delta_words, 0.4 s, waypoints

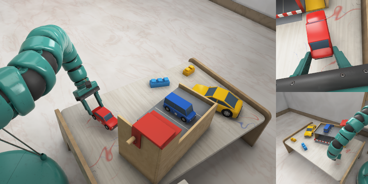R -172 791 737, 42 82 -39, -65 -3 -76, 57. Camera 1127, 2 68 74, 100 -3 0

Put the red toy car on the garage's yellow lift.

R right 55 down 25 near 41 tipaway 1 cw 2 tipright 1 close 17
